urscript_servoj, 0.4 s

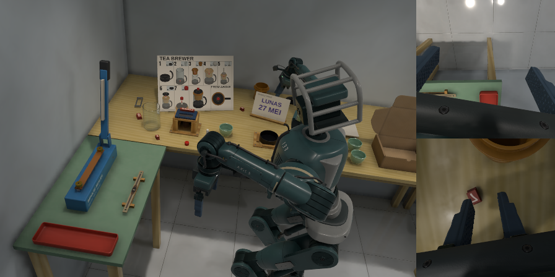R joints 139 102 -120 60 -91 92 -60, 295 -723 827, 30 11 -95, 35 -94 0, 31. L joints 22 134 -5 103 135 -99 7, 284 435 1075, 0 0 -100, 0 100 0, 110. Torso joints 243. Base. Camera 46 1158 1897, 26 -75 -61, -92 -37 7
servoj([2.4191, 1.7879, -2.0866, 1.0453, -1.5942, 1.6018, -1.0518]) # right
rq_move(184) # right
servoj([0.3757, 2.3332, -0.0818, 1.8046, 2.3535, -1.7256, 0.1136]) # left
rq_move(0) # left
set_torso([0.243])
set_base([0.000, 0.000, 0.0000])

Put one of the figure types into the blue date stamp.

servoj([2.4482, 1.8217, -2.1907, 1.0893, -1.5460, 1.5848, -1.2318]) # right
set_base([0.000, 0.000, -0.0001])
